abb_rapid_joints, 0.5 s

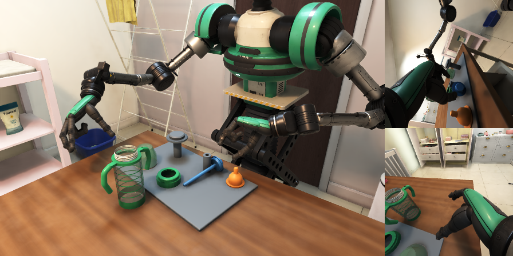R joints 50 25 -27 77 -122 58 -150, 663 -110 113, 0 64 -77, 100 1 1, 96, tips 15 -12 123, 23 106 124, 6 106 125, -10 40 67, -21 39 59. L joints -20 44 8 132 95 -48 -89, 380 151 77, 56 -35 -76, 2 91 -41, 27, tips 15 -17 124, 15 -76 126, 6 -43 74, -10 -41 66, -22 -39 59. Torso joints 239. Base. Camera 920 577 461, -62 -66 -42, -73 69 -1
T_ROB_R: MoveAbsJ [50.2,25.4,-27.5,77.1,-121.6,58.4,-150.5], vmax, fine, tool0;
T_ROB_R: g_MoveTo 96.0;
T_ROB_R: Set_thumb [15.0,-12.3,123.0];
T_ROB_R: Set_index [23.2,105.5,124.3];
T_ROB_R: Set_middle [6.1,106.3,125.3];
T_ROB_R: Set_ring [-10.1,39.9,66.6];
T_ROB_R: Set_little [-21.0,39.1,59.3];
T_ROB_L: MoveAbsJ [-20.3,44.3,8.4,132.3,94.9,-48.5,-89.4], vmax, fine, tool0;
T_ROB_L: g_MoveTo 27.3;
T_ROB_L: Set_thumb [14.9,-17.4,124.5];
T_ROB_L: Set_index [14.8,-75.9,125.7];
T_ROB_L: Set_middle [6.4,-43.4,74.0];
T_ROB_L: Set_ring [-9.7,-40.6,66.3];
T_ROB_L: Set_little [-21.6,-38.6,59.5];
Set_torso [239.5];
Set_base [0.0,0.0,0.0];

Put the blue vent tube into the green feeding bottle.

T_ROB_R: MoveAbsJ [50.2,25.4,-27.5,77.1,-121.6,58.4,-150.4], vmax, fine, tool0;
T_ROB_R: Set_thumb [14.9,-12.0,123.1];
T_ROB_R: Set_index [23.1,105.6,124.3];
T_ROB_R: Set_middle [5.9,106.3,125.3];
T_ROB_R: Set_ring [-10.3,40.3,66.5];
T_ROB_R: Set_little [-20.7,39.1,59.3];
T_ROB_L: MoveAbsJ [-14.9,42.5,1.0,126.3,93.4,-47.5,-93.1], vmax, fine, tool0;
T_ROB_L: g_MoveTo 24.3;
T_ROB_L: Set_thumb [14.9,-19.4,124.5];
T_ROB_L: Set_index [14.8,-73.9,125.7];
T_ROB_L: Set_middle [6.4,-43.1,74.3];
T_ROB_L: Set_ring [-9.7,-40.6,66.4];
T_ROB_L: Set_little [-21.4,-38.6,59.5];
Set_base [0.0,0.1,0.0];
